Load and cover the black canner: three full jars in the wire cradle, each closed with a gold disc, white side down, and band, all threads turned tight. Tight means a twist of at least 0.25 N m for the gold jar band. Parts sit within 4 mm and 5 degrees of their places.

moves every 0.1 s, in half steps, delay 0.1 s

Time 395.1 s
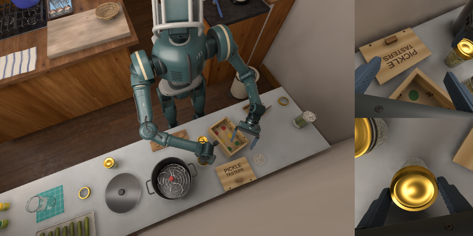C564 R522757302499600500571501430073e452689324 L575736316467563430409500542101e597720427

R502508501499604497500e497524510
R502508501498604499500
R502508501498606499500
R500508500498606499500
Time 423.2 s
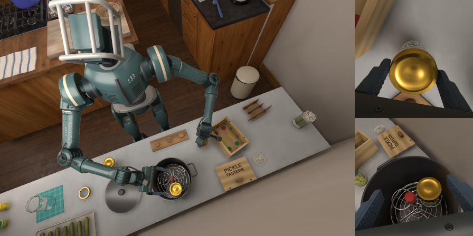C564 R470721267579561494492500400100e356692294 L523759330500600500427500432072e536700404

L498510499500608500500
L499510502500606500500
L499510502500606500500
L499510502500606500500
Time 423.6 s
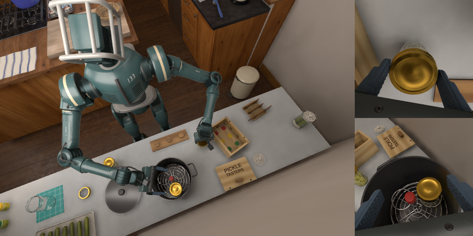C564 R470721267579561494492500400100e356692294 L523759330500600500400500506072e538696403

L499510502500606500500
L499510502500608500500
L499510502500608500500
L499510502500606500500
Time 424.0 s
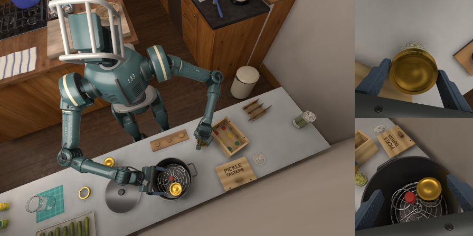C564 R470721267579561494492500400100e356692294 L522759330500600500435500576072e539694402

L499510502500606500500
L499510502498606499500
L499510502498606499500
L499510502500608500500
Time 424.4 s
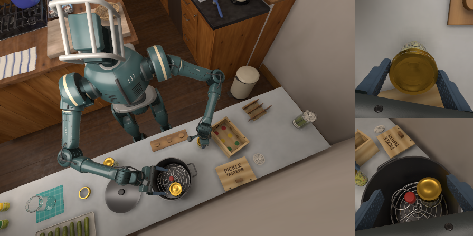C564 R470721267579561494492500400100e356692294 L522759330501600500509500600072e541691402

L499510502499608502500
L501510503499606502500
L501510503500606500500
L501508503502608501500
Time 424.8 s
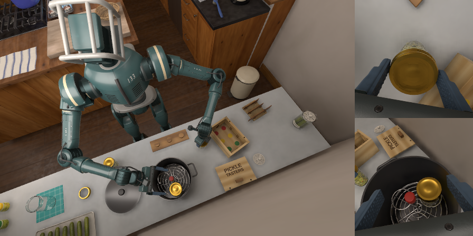C564 R470721267579561494492500400100e356692294 L522760330501600499578500563073e542689402

L500506504502600501500
L501506503500562500500
hold
hold
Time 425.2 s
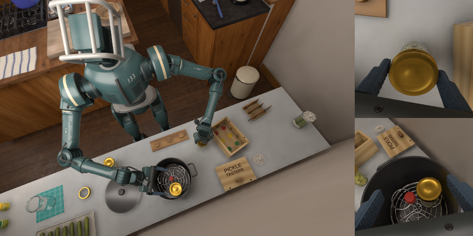C564 R470721267579561494492500400100e356692294 L522760331500600499598500520073e542687401

L500504500502502501500
hold
hold
R502500501501498494500 L499484502
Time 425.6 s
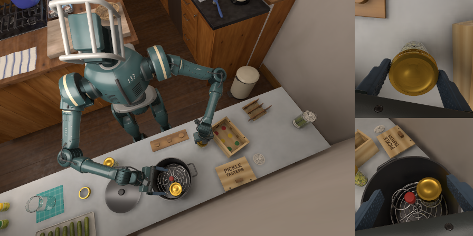C564 R470721267579561494492500400100e356692294 L523760331500600500598500519072e542687401

R504498502500494487500 L499460502
R503496504499492479500 L500432496498496499500
R501496503499490475500 L496416494498492499500
R501496503500488473500 L494400490500488500500
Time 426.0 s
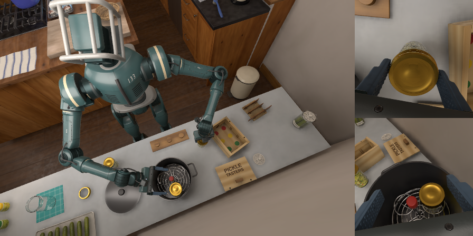C564 R470720268587550499498501400100e354697297 L522747330500600500597500522072e543683402

R504494502501488471500 L493392487500484500500
R504494505501488471500 L491392482500482500500
R503494504500490473500 L487396478501478498500
R501496503499492479500 L478408464501472498500
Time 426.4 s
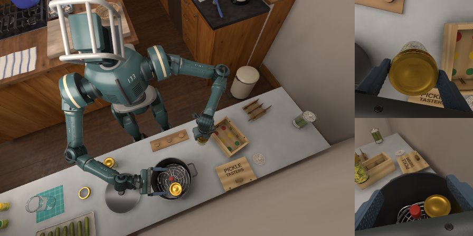C564 R471719268595530507507501400100e354705302 L520724326500600500593500536072e544679396

R499498502498494486500 L471426451500466500500
R500498500 L466452444497464501500e488482431
L463474441498464499500e488472435
L461484440500462500500e481476432
